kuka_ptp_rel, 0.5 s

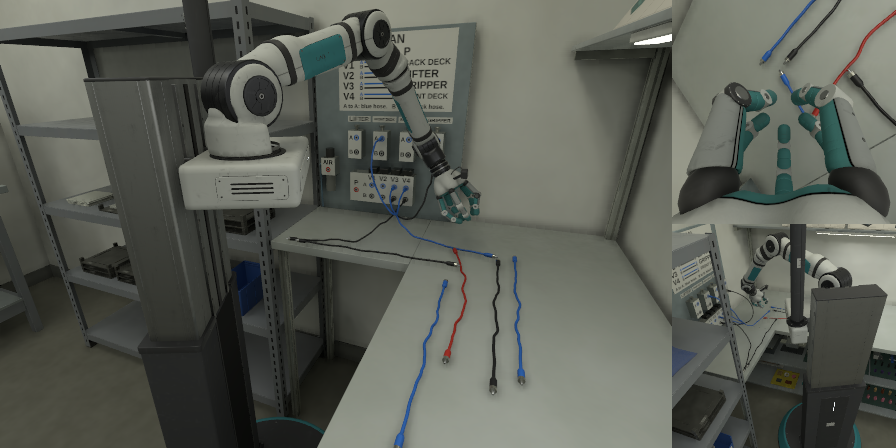R joints -43 65 75 -53 46 -61, 636 344 125, 48 -35 -81, -66 47 -59, 39, tips 0 -27 147, 26 -9 147, 16 22 147, -16 22 147, -26 -8 147. Torso joints 895. Base. Camera 224 -713 530, 1 93 -37, 100 -2 -2

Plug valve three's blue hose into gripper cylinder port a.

PTP_REL {A1 2.37, A2 3.61, A3 -3.55, A4 0.78, A5 -1.99, A6 -2.92}
GRIP(30.0)
SET_thumb({thumb_x 0.0, thumb_y 2.2, thumb_z -0.7})
SET_index({index_x -2.1, index_y 0.5, index_z -0.1})
SET_middle({middle_x -2.1, middle_y -2.5, middle_z -0.2})
SET_ring({ring_x 0.3, ring_y -1.9, ring_z 0.4})
SET_little({little_x 2.1, little_y 0.5, little_z -0.1})
